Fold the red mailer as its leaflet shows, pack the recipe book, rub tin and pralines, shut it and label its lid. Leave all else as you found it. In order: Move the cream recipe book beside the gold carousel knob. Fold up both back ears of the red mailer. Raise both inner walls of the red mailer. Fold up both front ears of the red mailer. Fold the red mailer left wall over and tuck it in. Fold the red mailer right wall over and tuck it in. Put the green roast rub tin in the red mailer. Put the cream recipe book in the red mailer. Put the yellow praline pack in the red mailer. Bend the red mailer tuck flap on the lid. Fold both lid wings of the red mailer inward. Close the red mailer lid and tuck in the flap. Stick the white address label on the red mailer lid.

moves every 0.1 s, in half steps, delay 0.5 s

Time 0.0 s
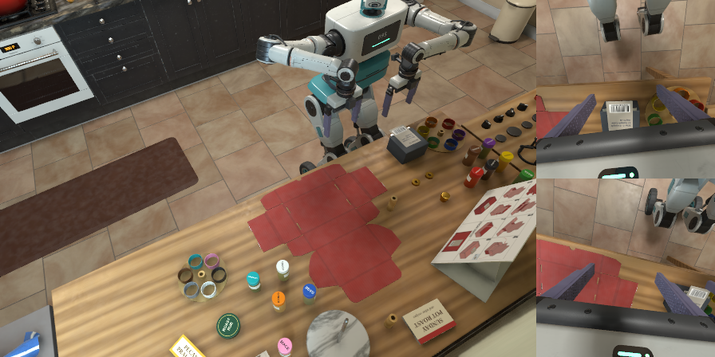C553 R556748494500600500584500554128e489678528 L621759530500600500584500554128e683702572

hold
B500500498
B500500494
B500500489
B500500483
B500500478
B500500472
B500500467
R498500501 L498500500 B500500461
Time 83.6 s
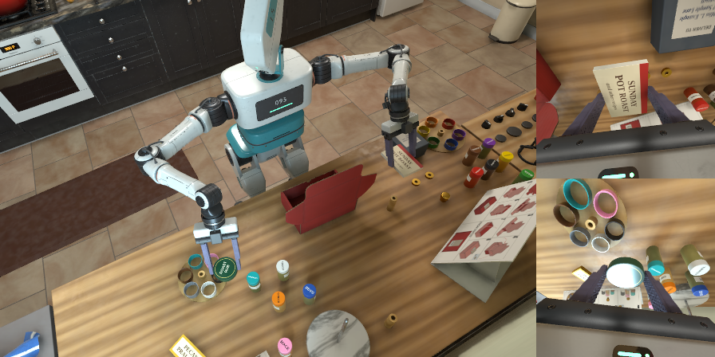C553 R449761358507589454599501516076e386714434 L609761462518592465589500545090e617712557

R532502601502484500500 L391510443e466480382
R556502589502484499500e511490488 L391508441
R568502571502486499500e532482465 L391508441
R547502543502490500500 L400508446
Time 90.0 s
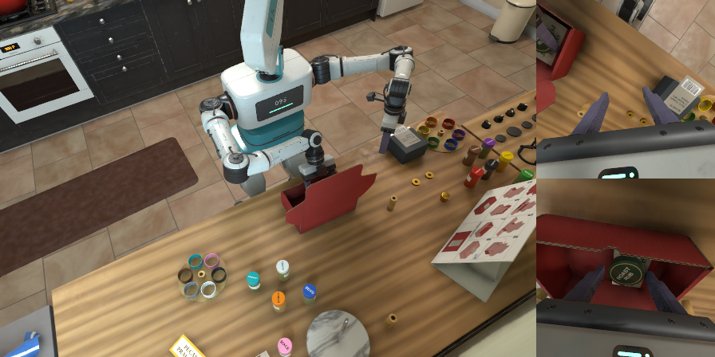C553 R537783433519589459591500542087e460713422 L595751472502600500538500593072e616705541

R374504451502526500540
R374504451502530500500
R374504451501530502500e382508525
R374504451501530502500e383510536
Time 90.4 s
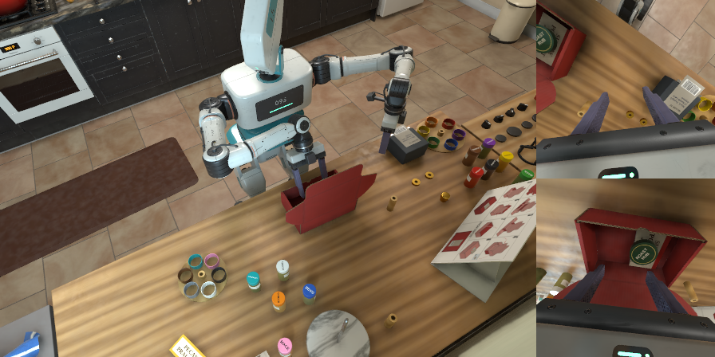C553 R523764429519589459591500542087e445704420 L595751472502600500538500593072e616705541

R374502451502530500500e384516549 L500500500
R374504451504530501500
R374502451504530501500
R378502446501530502500
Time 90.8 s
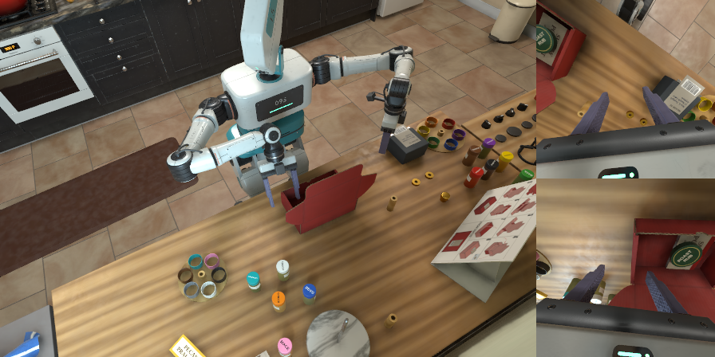C553 R495764418514589457596499528087e416707420 L595751472502600500538500593072e616705541

R381502441501530502500
R385500433502530500500
R389500426500530500500
R390500422500530502500
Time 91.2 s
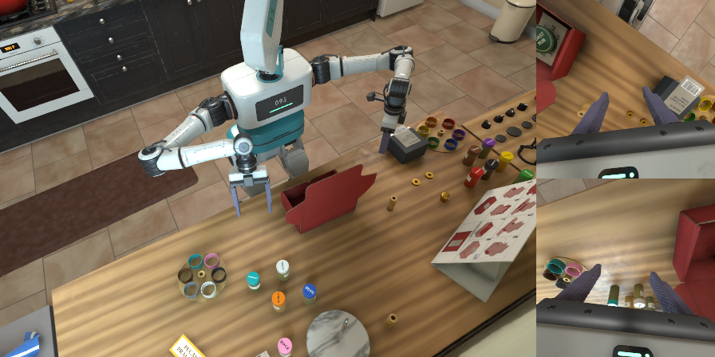C553 R467765408504590457600498506112e390710431 L595751472502600500538500593072e616705541

R392500421501530502500
R394498421502530500500
R392498421500530500500
R392500421500530500500
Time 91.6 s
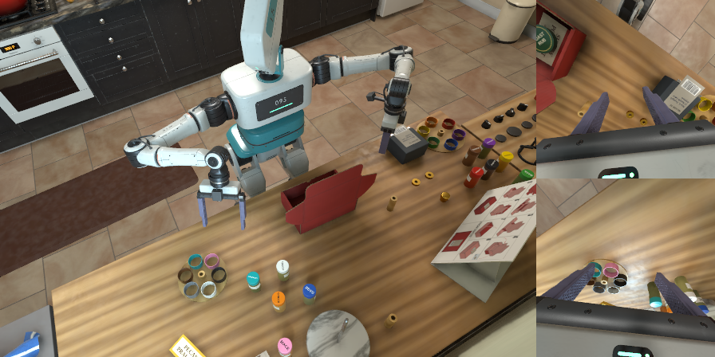C553 R441765395495591459599498484127e374715445 L595751472502600500538500593072e616705541

R393500419500530500500
R395500419500528502500e521488474 Le500500500
R397498420500528502500
R403496426500530502500
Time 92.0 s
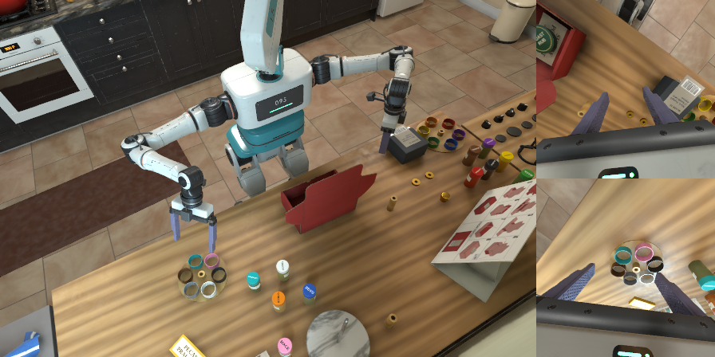C553 R416765377486592463592499462127e370717450 L595751472502600499538500593072e616705541

R416500435500530502500
R435498446500528502500
R455498459500526502500
R479498478498516501500
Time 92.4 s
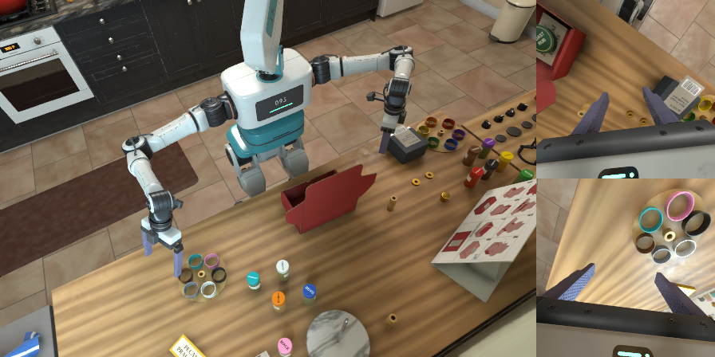C553 R392766360478593469581500442127e372716447 L595751472502600499538500593072e616705541

hold
hold
hold
R503500497
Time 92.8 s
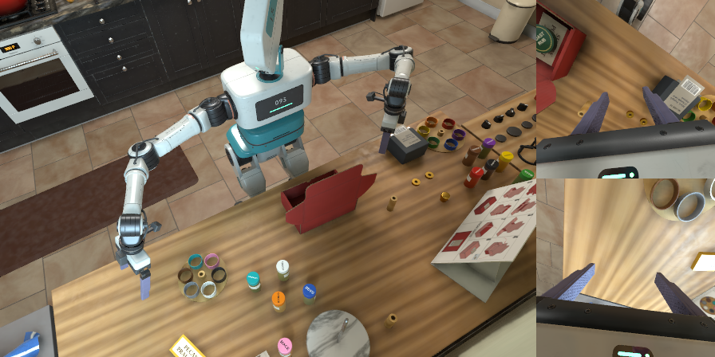C553 R373765347472593476566501425127e382714437 L595751472502600499538500593072e616705541

hold
B503500505
B512500519
R505500497 B524501536
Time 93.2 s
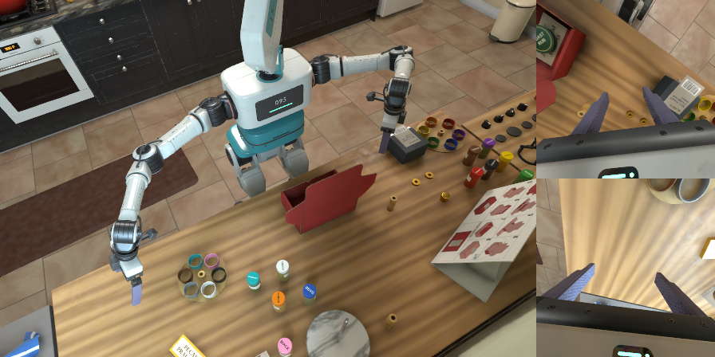C553 R370765344470593478561500421127e386713434 L595751472502600500538500593072e616705541

L504504499 B533502550
R507500498 B536502556
L501500502 B534501553
B527501542
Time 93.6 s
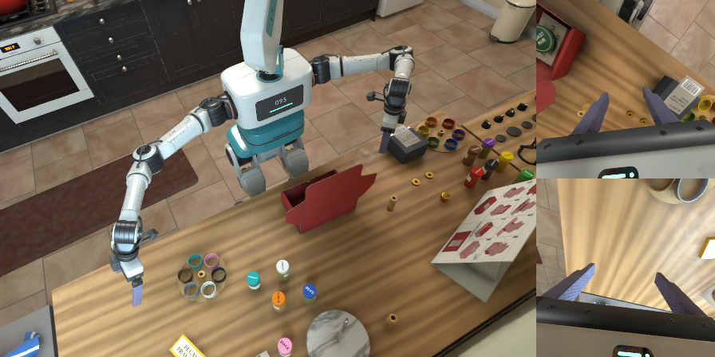C553 R371765343470593477561500421127e386713433 L595751472502600500537500593072e616705541

R496500501 L498498500 B516501525
hold
R491498502 L496498499500500500500
hold
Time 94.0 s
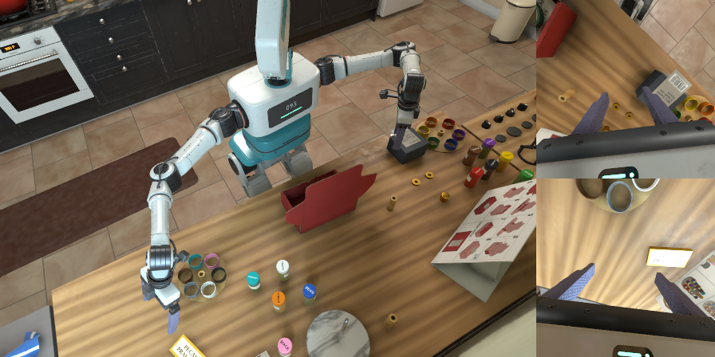C553 R406765319474593473572500430127e408713410 L610751478502600500524500597072e620705549

R502500499500500500500
hold
hold
hold
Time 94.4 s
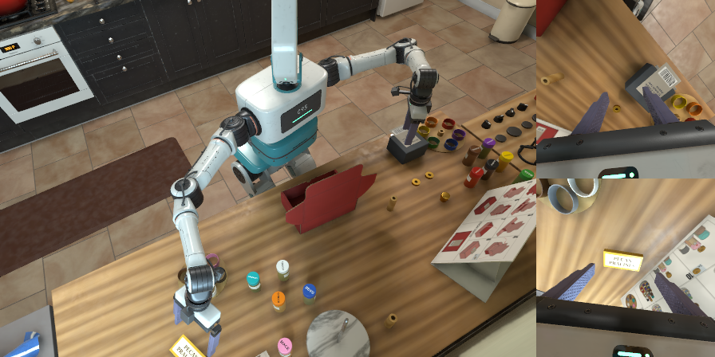C553 R429765306475593471577501437127e424713397 L619751482502600500516500599072e623705554

R489544487
R478586474
R473600470
R476592473
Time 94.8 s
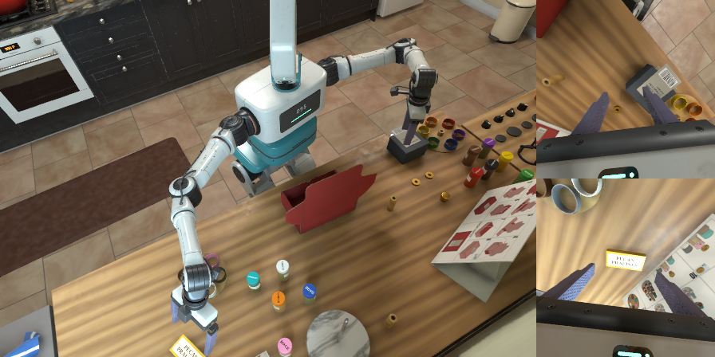C553 R427765307476593471577501436127e423713397 L618751482502600500516500599072e623705554

R481572479499498498500
R488552482
R492526490
R499508496
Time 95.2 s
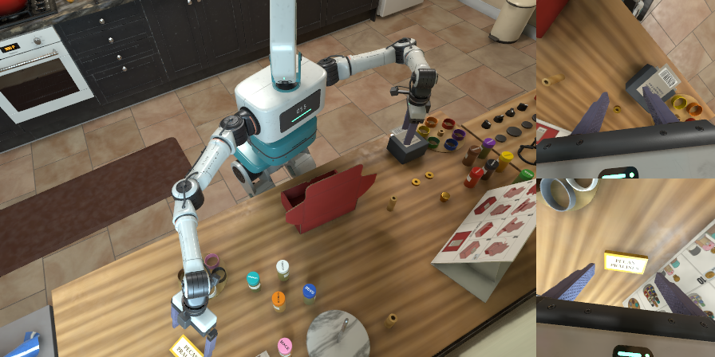C553 R425774304476593472577501436127e425716396 L618751482502600500516500599072e623705554

hold
R500498500500500502490
hold
hold
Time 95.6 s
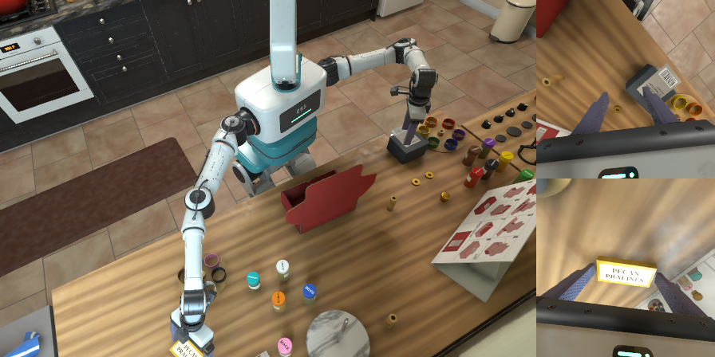C553 R421791299477593471577500437127e434723393 L618751482502600500516500599072e623705554

hold
hold
hold
R500494500
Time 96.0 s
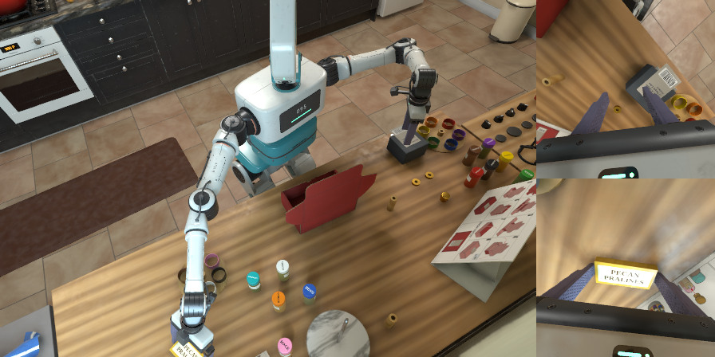C553 R421792298476593471578500437127e435723393 L618751482502600500516500599072e623705554

R500460500
R500424500
R500406500
R500406500
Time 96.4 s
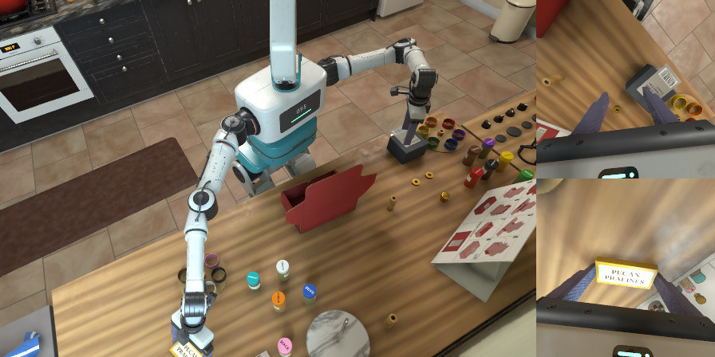C553 R420792298476593471578500437119e435723393 L618751482502600500516500599072e623705554

R500408500
R500414500
R500448502
R500484500
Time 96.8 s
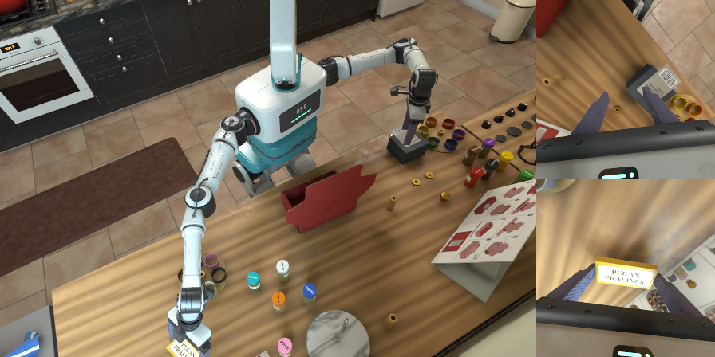C553 R420781298476593471578500437118e434719393 L618751482502600500516500599072e623705554

hold
hold
B499500499
B491500492
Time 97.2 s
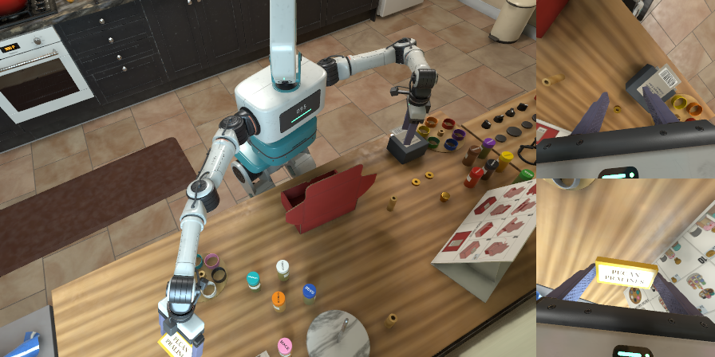C553 R421761298477593471578500437118e438710393 L618751482502600500516500599072e623705554

B478500479
R493498504 B463501465
L496496501 B452502455
B445503449
